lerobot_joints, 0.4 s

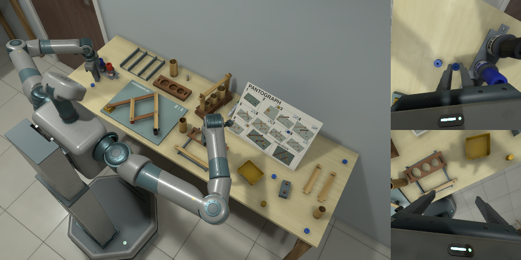R joints 99 87 -82 129 -79 103 -107, 389 -462 204, 0 0 -100, -50 -87 0, 128. L joints 73 77 -85 115 82 -81 -16, 477 467 17, 0 0 -100, 82 58 0, 23. Torso joints 634. Base. Camera -244 -871 1534, 44 34 -83, 62 -78 0
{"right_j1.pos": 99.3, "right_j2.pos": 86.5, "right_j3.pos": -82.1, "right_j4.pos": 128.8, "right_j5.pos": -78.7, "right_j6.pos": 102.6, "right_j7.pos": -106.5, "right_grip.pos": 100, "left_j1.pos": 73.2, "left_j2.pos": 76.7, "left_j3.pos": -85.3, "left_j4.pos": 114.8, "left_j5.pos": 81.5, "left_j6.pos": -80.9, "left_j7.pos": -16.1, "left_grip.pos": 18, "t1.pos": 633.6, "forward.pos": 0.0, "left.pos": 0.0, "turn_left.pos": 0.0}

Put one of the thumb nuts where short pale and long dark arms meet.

{"right_j1.pos": 99.3, "right_j2.pos": 86.6, "right_j3.pos": -82.1, "right_j4.pos": 128.8, "right_j5.pos": -78.7, "right_j6.pos": 102.6, "right_j7.pos": -106.6, "right_grip.pos": 100, "left_j1.pos": 79.1, "left_j2.pos": 77.3, "left_j3.pos": -80.4, "left_j4.pos": 117.1, "left_j5.pos": 87.4, "left_j6.pos": -90.0, "left_j7.pos": -12.9, "left_grip.pos": 9, "t1.pos": 633.7, "forward.pos": 0.0, "left.pos": -0.2, "turn_left.pos": 0.0}
